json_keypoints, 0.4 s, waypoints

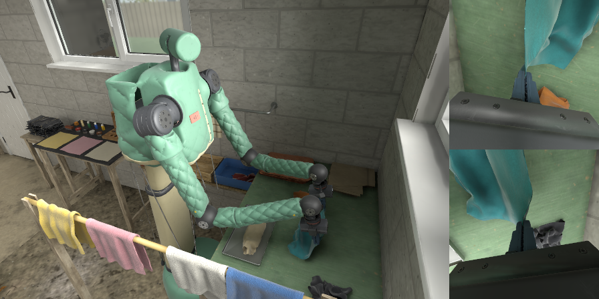R 775 -145 940, 23 0 -97, 97 -1 23, 2. L 777 97 940, 23 0 -97, -97 1 -23, 2. Base. Camera 769 -1052 1974, -36 77 -53, 92 39 -6
{"right": {"points": [747.0, -144.6, 1057.1, 764.2, -144.9, 937.8, 785.5, -145.0, 942.9]}, "left": {"points": [749.0, 97.7, 1056.8, 766.2, 97.4, 937.5, 787.5, 97.2, 942.6]}, "base": [0.0, 0.0, 0.000]}

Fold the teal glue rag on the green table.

{"right": {"points": [791.2, -144.4, 1033.9, 803.7, -144.8, 914.0, 827.1, -144.9, 918.8]}, "left": {"points": [793.4, 98.5, 1033.1, 805.4, 98.3, 913.1, 828.8, 98.1, 917.8]}}
